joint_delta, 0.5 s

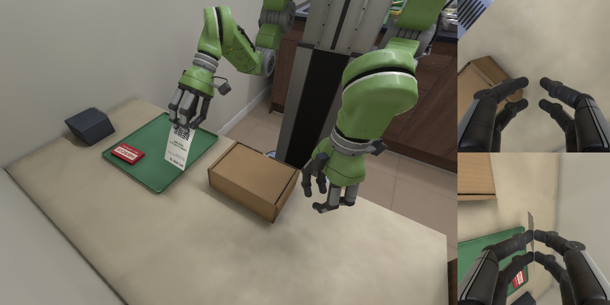R joints -3 -20 55 96 33 -110 38, 567 -184 207, 65 -1 -76, 76 0 65, 0, tips 19 -5 145, 18 6 146, -18 5 146, -18 -6 146. L joints -3 -6 73 48 61 -150 -65, 532 173 149, 3 1 -100, 65 76 3, 15, tips 18 16 147, 18 -15 146, -18 -16 147, -18 16 146. Torso joints 676. Base. Camera 847 158 542, -57 -41 -71, -57 82 -2

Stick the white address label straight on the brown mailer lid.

R249442494541321524679501t500514493i500479488m500478487r500522487 L500500500499499501499501t500500500i500500500m500500500r500500500 B500500500
